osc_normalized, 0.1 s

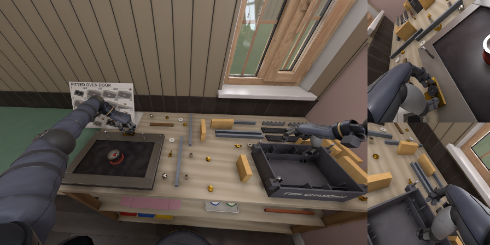R 508 -401 185, 0 0 -100, 82 57 0, 63, tips 15 8 124, 23 86 126, 6 86 125, -10 40 66, -21 39 60. L 600 427 58, 2 -1 -100, -11 99 -1, 32, tips 18 -23 124, 24 -70 126, 5 -71 125, -10 -42 58, -22 -40 53. Base. Head 8 42. Camera 133 12 599, 73 11 -67, 14 -99 0

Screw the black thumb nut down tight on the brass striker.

[0.000, 0.000, 0.000, 0.000, 0.000, 0.000, -0.32, 0.000, 0.000, 0.000, 0.000, 0.000, 0.000, 0.000, 0.000, 0.000, 0.000, 0.000, 0.000, 0.000, 0.000, 0.000, 0.000, 0.000, 0.000, 0.000, 0.000, 0.000, 0.28, 0.000, 0.000, 0.000, 0.000, 0.001, -0.007, 0.000, 0.000, 0.000, 0.000, 0.004, 0.030, 0.007, -0.001, 0.022, 0.000, 0.000, 0.000, 0.000, 0.000]
